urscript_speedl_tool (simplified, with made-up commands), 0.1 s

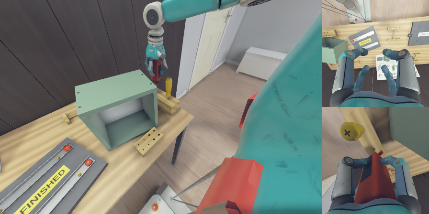R -26 262 493, -3 100 4, -89 -5 45, 34, tips 0 -25 120, 24 0 121, 0 23 122, -24 0 122. L -394 -63 -105, 1 100 -1, -5 -1 -100, 48, tips 0 31 123, 31 0 123, 0 -30 123, -30 0 123. Base. Head -46 46. Camera 459, 0 72 70, 100 0 0

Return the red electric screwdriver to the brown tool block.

right: speedl(in_tool([0.002, -0.004, 0.088, 0.00, 0.00, 0.00]), a=5)
right: rq_move(216)
right: set_thumb([0.000, 0.000, 0.000])
right: set_index([0.000, 0.000, 0.000])
right: set_middle([0.000, 0.000, 0.000])
right: set_ring([0.000, 0.000, 0.000])
left: speedl(in_tool([0.000, 0.000, 0.000, 0.00, 0.00, 0.00]), a=5)
left: rq_move(158)
left: set_thumb([0.000, 0.000, 0.000])
left: set_index([0.000, 0.000, 0.000])
left: set_middle([0.000, 0.000, 0.000])
left: set_ring([0.000, 0.000, 0.000])
set_base([0.000, 0.000, 0.00])
set_head([0.00, 0.00])
